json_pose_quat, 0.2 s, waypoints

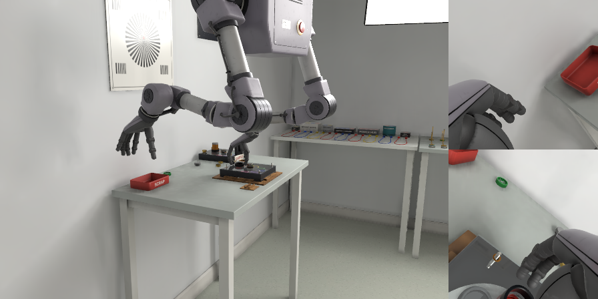R 318 -276 61, -3 -1 -100, 98 19 -3, 52, tips 15 14 124, 24 81 125, 5 80 125, -11 41 62, -27 38 58. L 310 280 190, 0 0 -100, -100 0 0, 96, tips 15 12 123, 26 -105 124, 5 -107 125, -16 -106 122, -40 -102 103. Base. Camera -664 1054 434, 61 -77 -19, -78 -63 0
{"right": {"position": [0.318, -0.276, 0.061], "rotation": [0.007, -0.636, -0.772, 0.013], "gripper": 0.052, "thumb": [0.015, 0.014, 0.124], "index": [0.024, 0.081, 0.125], "middle": [0.005, 0.080, 0.125], "ring": [-0.011, 0.041, 0.062], "little": [-0.027, 0.038, 0.058]}, "left": {"position": [0.310, 0.280, 0.190], "rotation": [0.000, -0.707, 0.707, 0.000], "gripper": 0.096, "thumb": [0.015, 0.012, 0.123], "index": [0.026, -0.105, 0.124], "middle": [0.005, -0.107, 0.125], "ring": [-0.016, -0.106, 0.122], "little": [-0.040, -0.102, 0.103]}, "base": [0.000, 0.000, 0.000]}

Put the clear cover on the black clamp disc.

{"right": {"position": [0.326, -0.279, 0.078], "gripper": 0.049, "thumb": [0.015, 0.015, 0.125], "index": [0.024, 0.079, 0.125], "middle": [0.005, 0.079, 0.125], "ring": [-0.012, 0.041, 0.065], "little": [-0.027, 0.038, 0.059]}}
